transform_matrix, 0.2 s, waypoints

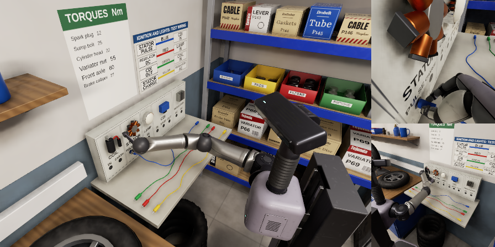R 687 -184 78, 69 -3 -72, -31 -92 -25, 1, tips 12 30 104, 14 49 105, 5 37 53, -9 36 47. Base. Camera 234 553 810, 20 -80 -56, -97 -25 1
matrix: 0.655 -0.309 0.690 0.687 -0.397 -0.917 -0.034 -0.184 0.644 -0.251 -0.723 0.078; gripper: 0.001; thumb: 0.012 0.030 0.104; index: 0.014 0.049 0.105; middle: 0.005 0.037 0.053; ring: -0.009 0.036 0.047
base: 0.000 0.000 0.000

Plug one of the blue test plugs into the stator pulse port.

matrix: 0.653 -0.308 0.692 0.691 -0.397 -0.917 -0.033 -0.185 0.645 -0.253 -0.721 0.077; gripper: 0.000; thumb: 0.017 0.055 0.092; index: 0.018 0.022 0.091; middle: 0.005 0.037 0.052; ring: -0.009 0.037 0.047
